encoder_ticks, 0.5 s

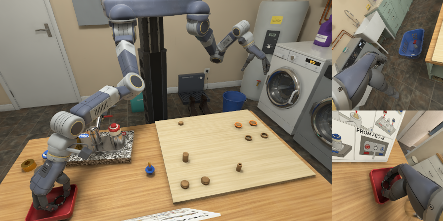R joints 17 59 51 43 -48 -53 10, 585 -593 19, 0 1 -100, 54 -84 0, 27, tips 15 25 124, 24 67 125, 6 67 125, -10 43 56, -22 42 50. L joints 99 48 -67 128 36 -101 35, 348 423 169, 0 0 -100, -80 -60 0, 96, tips 15 12 123, 21 -106 124, 4 -106 125, -13 -107 122, -28 -104 102. Torso joints 563. Base. Camera 1005 -417 539, -76 34 -55, 42 91 -2
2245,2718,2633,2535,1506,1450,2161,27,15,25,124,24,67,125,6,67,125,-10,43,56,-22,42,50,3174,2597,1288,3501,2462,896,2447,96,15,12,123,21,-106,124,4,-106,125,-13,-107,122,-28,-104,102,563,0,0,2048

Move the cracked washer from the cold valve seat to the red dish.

2246,2718,2633,2535,1506,1450,2161,35,15,20,124,24,72,125,6,72,125,-10,43,55,-21,41,51,3174,2597,1288,3501,2462,896,2447,96,15,12,123,21,-106,124,4,-106,125,-13,-107,122,-28,-104,102,563,0,0,2048
